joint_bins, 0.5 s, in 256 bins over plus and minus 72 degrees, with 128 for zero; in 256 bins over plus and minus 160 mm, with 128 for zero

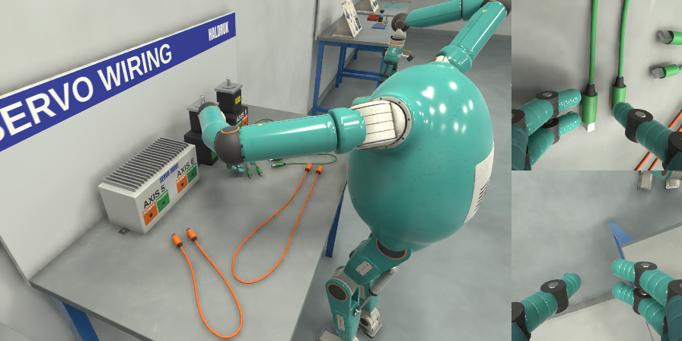R joints 51 131 -50 124 119 -71 -77, 267 -467 195, 1 1 -100, 0 100 1, 27, tips 0 -22 145, 12 21 147, -12 21 147. L joints 69 62 -64 84 112 -86 86, 442 231 39, -32 -36 -88, -51 -71 48, 28, tips 0 23 146, 12 -22 147, -12 -22 146. Torso joints 480. Base. Camera -251 947 699, 55 -61 -57, -74 -67 0

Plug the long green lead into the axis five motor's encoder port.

128 128 128 128 128 128 128 53 128 128 128 128 128 128 128 128 128 126 125 127 123 128 127 124 23 128 122 128 128 134 128 128 135 128 128 128 128 128
